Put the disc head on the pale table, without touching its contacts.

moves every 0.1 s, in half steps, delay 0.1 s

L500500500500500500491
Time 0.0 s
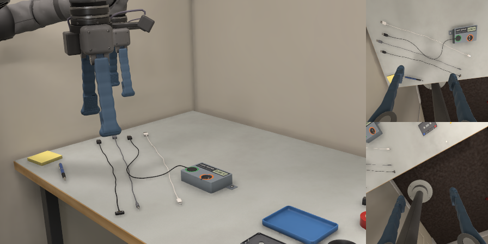C517 R460565461500600500539500408124e447498379 L452581589500600500540500408124e371533603

L505502498501490498500
L513508495500474496482
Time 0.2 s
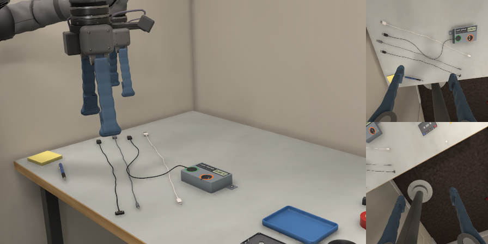C517 R460565461500600500539500408124e447498379 L452581589500600500540500408124e371533603

L526514489498462495500
L537522485499456493491
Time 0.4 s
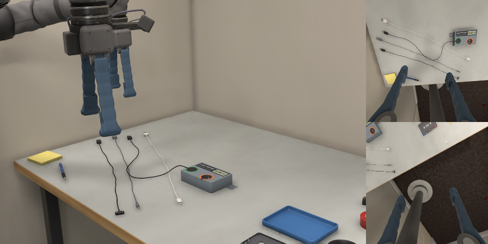C517 R460565461500600500539500408124e447498379 L454582589501600500548499412106e372533602

L543528481499454493500
L545530480499454493491
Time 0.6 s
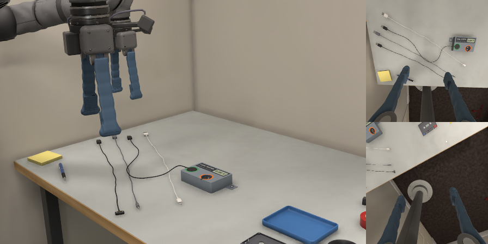C517 R460565461500600500539500408124e447498379 L457584587503600500559498420097e373533601

L545530480499454493500
L543532479499454493491
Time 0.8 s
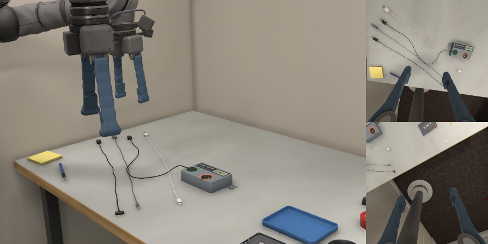C517 R460565461500600500539500408124e447498379 L461587586505600500570496429089e376534600

L543534479499454491500
L543534479499454491491
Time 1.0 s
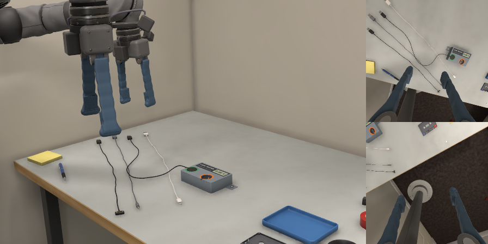C517 R460565461500600500539500408124e447498379 L465590584507600500580495440080e378534598

L543534481499454491500
L541534480499454491491
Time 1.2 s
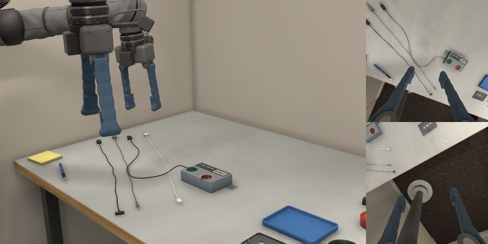C517 R460565461500600500539500408124e447498379 L469594581510600501589492455071e381536595

L538536481499454491500
L538536481498454490491
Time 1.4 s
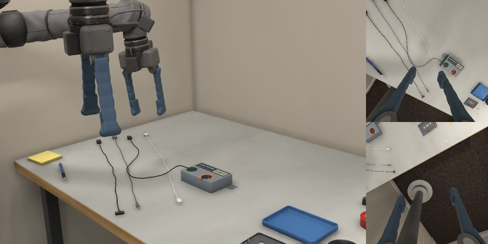C517 R460565461500600500539500408124e447498379 L472596580511599502593490465062e382536594

L537540483497454492500
L537540483499454493491
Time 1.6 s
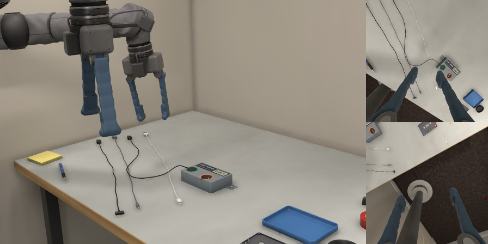C517 R460565461500600500539500408124e447498379 L475599578513599503597488478053e384538592

L537540485499454493500
L537542485499454491491
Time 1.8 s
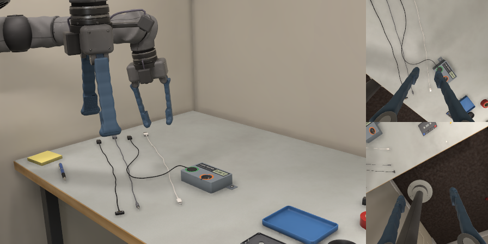C517 R460565461500600500539500408124e447498379 L479603577514599505599486492044e387539589

L533544488499454491500
L533546488499454491491
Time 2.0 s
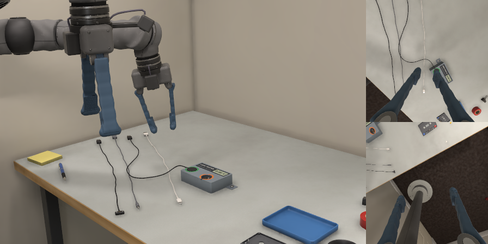C517 R460565461500600500539500408124e447498379 L482607576516599506598484507035e389540586

L532546490499454491500
L529548493499454493500
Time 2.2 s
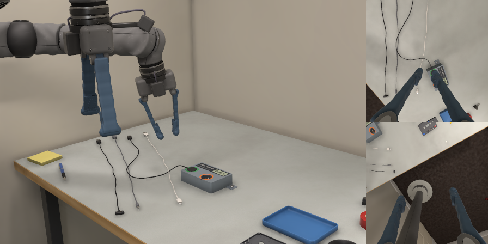C517 R460565461500600500539500408124e447498379 L485612574517598509595481524026e392543582

L526548494499454493500
L526550495499454493500
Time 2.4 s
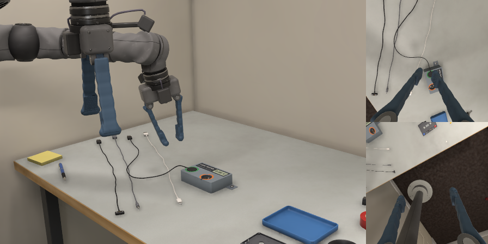C517 R460565461500600500539500408124e447498379 L487615574517598510592480534026e393544581

L522548500499454491500
L519542501499456491500
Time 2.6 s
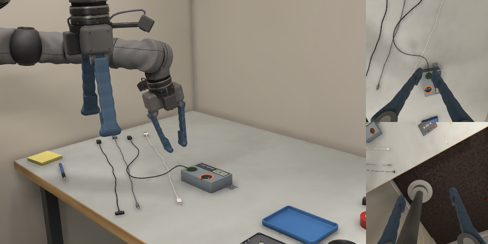C517 R460565461500600500539500408124e447498379 L489619573518598512586479547026e395546577

L512534503500464494500
L510524502
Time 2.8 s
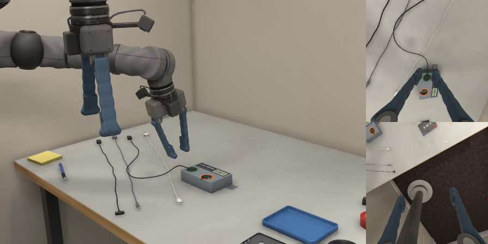C517 R460565461500600500539500408124e447498379 L491623574518597514578477558026e397548574

L506514500
L502508501
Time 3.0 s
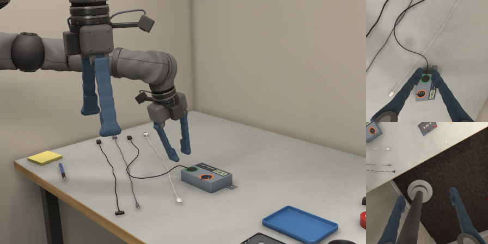C517 R460565461500600500539500408124e447498379 L492625574518597515574476563026e398550572

hold
hold
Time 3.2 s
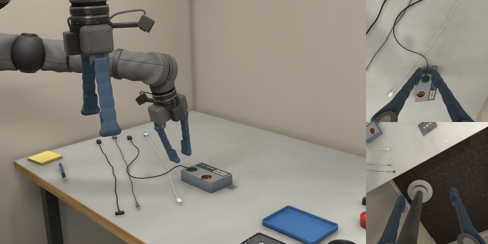C517 R460565461500600500539500408124e447498379 L492626574518597516574476563026e398550572

hold
L503516503
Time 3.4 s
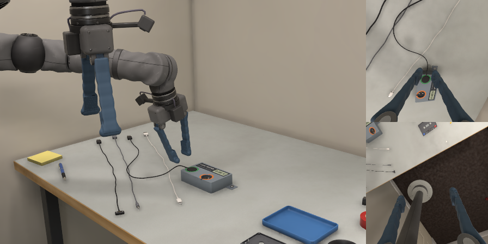C517 R460565461500600500539500408124e447498379 L492626574518597516574476563026e398550572

L506532507500498500500
L508542508
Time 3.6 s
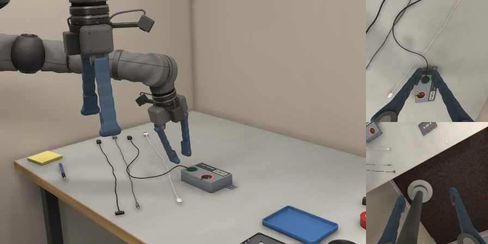C517 R460565461500600500539500408124e447498379 L492627574518597516574476563026e398550572

L506538507
L504528506
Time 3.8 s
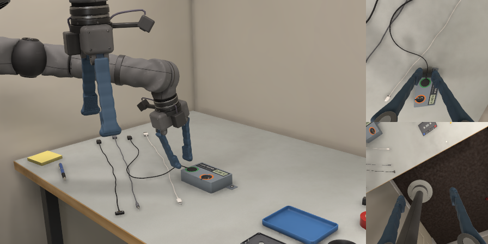C517 R460565461500600500539500408124e447498379 L493631575518597516574476563026e399552569

L503520503
L504510502
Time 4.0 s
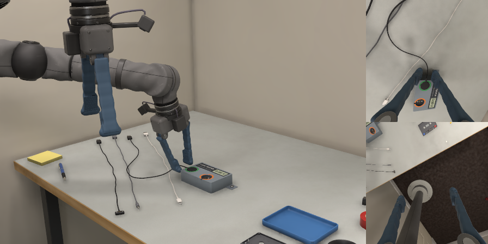C517 R460565461500600500539500408124e447498379 L493634575518597516574476563026e399554567

L502506501
hold
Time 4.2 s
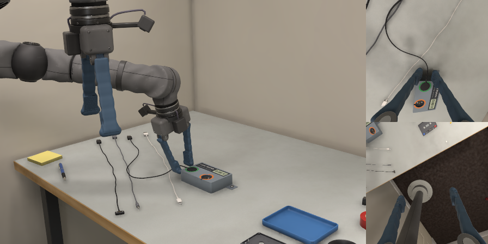C517 R460565461500600500539500408124e447498379 L493634575518597516574476563026e400555567

L500500500500500500474
hold
hold
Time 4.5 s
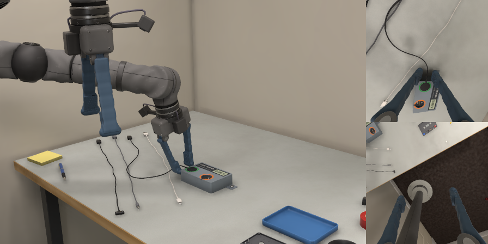C517 R460565461500600500539500408124e447498379 L493634575518597516574476563026e400555566

hold
hold
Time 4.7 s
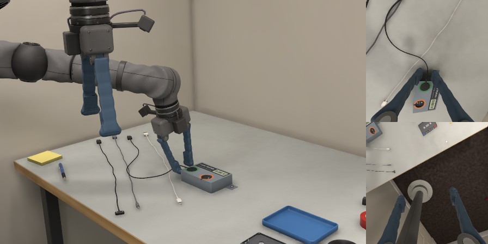C517 R460565461500600500539500408124e447498379 L493634575518597516574476563017e400555566

hold
hold
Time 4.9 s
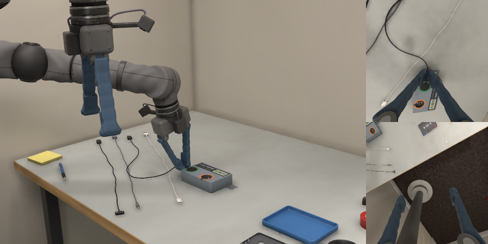C517 R460565461500600500539500408124e447498379 L493634575518597516574476563002e400555566

hold
L500496500
L500490500
L500480500
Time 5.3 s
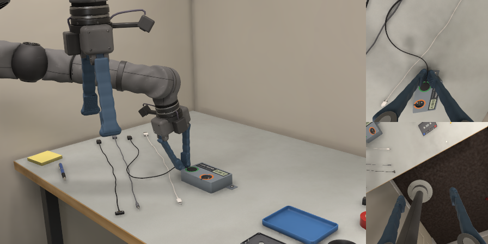C517 R460565461500600500539500408124e447498379 L493634575518597516574476563002e400555566

L500472500
L498468495
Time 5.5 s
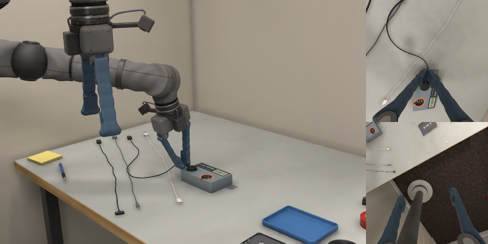C517 R460565461500600500539500408124e447498379 L493632575518597516574476563002e399554567

L496470490
L496480490
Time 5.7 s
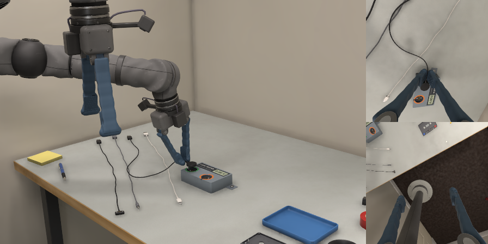C517 R460565461500600500539500408124e447498379 L493629575518597516574476563002e399553568

hold
L498498499
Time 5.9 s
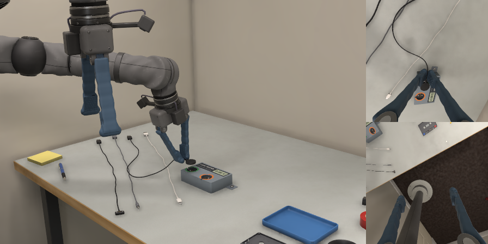C517 R460565461500600500539500408124e447498378 L493628574518597516574476563002e399551570

hold
hold
L491494481503510503500
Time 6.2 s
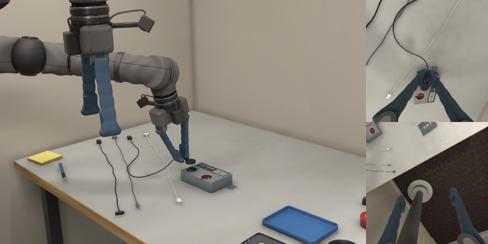C517 R460565461500600500539500408124e447498378 L492628574518597516574476563002e399551570

L481490462505522509500
L467488434507530514500
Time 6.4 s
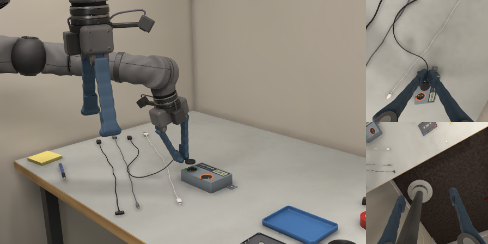C517 R460565461500600500539500408124e447498379 L492628573518597516575476562002e398551570

L458494418507532516500e500486506
L451508408508532516500
